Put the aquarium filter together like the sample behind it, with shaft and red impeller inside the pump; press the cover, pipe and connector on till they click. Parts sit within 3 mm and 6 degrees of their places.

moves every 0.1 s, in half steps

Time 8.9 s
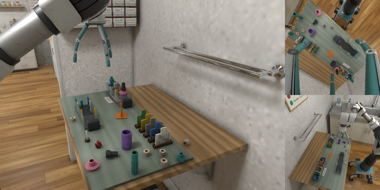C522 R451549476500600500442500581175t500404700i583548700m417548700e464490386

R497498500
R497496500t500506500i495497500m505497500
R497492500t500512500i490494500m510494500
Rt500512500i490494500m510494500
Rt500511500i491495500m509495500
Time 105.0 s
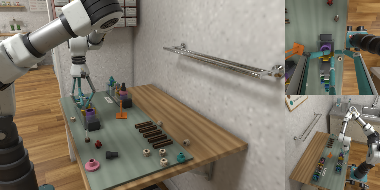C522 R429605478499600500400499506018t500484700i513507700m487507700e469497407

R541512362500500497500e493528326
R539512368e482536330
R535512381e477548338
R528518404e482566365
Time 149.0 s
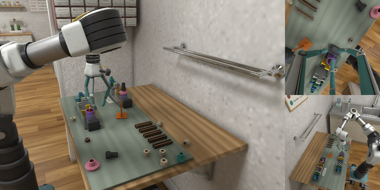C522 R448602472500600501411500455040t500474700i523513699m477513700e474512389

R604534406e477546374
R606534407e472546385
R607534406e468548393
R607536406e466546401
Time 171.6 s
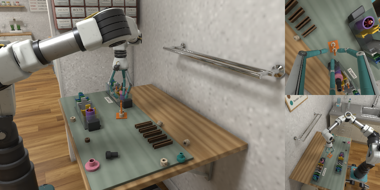C522 R472603506500600500421500562039t500474700i522513700m478513700e475511419

R550478391
R556504378
R559520373
R559526373
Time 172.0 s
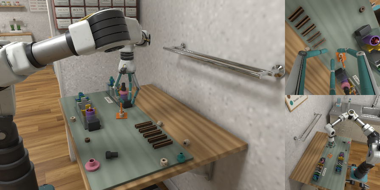C522 R483602485500600500421500562039t500474700i523513700m478513700e475512400

R560530371e490528383
R559530373e485528389
R562530372e479530386
R559530373e477536395
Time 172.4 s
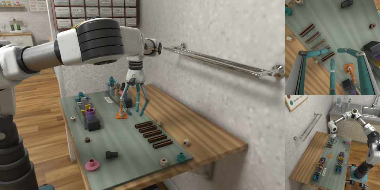C522 R493607464500600500422500562039t500474700i523513700m478513700e473516381

R560530371e473538399
R559530373e468534404
R560528371e466534412
R560528374e463534413
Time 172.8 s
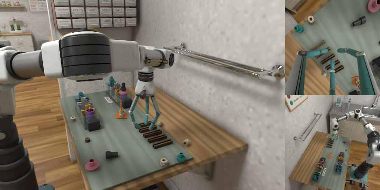C522 R503612443500600500421500562039t500474700i523513700m478513700e468521365

R562528372e465538422
R560528374e464534430
R555526383e466528442
R549524393
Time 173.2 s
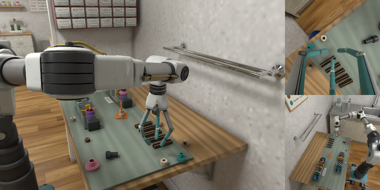C522 R513617423500600500421500562039t500474700i523513700m478513700e462527353

R540520412
R531514433
R521508457
R510502477
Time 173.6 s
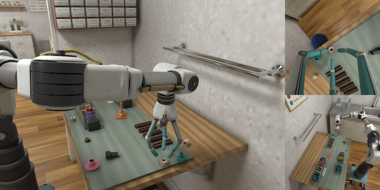C522 R519620412500600500421500562039t500474700i523513700m478513700e459530348

R504500490
hold
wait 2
R497500500
R497506500
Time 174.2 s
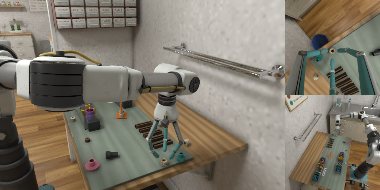C522 R519621411500600500422500562039t500474700i523513700m478513700e459530347

R497518497
R498532496
R499538499e501526499
R499538499t500503500i497498500m503498500
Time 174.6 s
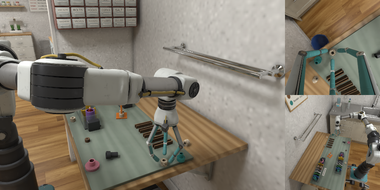C522 R519625410500600500422500562039t500474700i523513700m478513700e459532348

R497530500t500506500i495497500m505497500
R497518500
Rt500506500i495497500m505497500
Rt500506500i495497500m505497500
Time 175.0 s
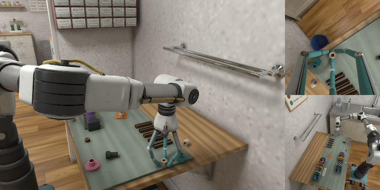C522 R519629410500600500421500562027t500480700i517510700m483510700e459534348

Rt500506500i495497500
Rt500502500i499499500m501500500
Rt500505498i493496497m507496497
Rt500510496i486492494m514492495
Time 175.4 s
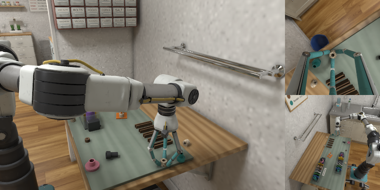C522 R519629410500600500422500562022t500484700i515509700m485509700e459534348

Rt500514494i481489492m518489492
Rm518490493
R497494500t500512496
R497492500
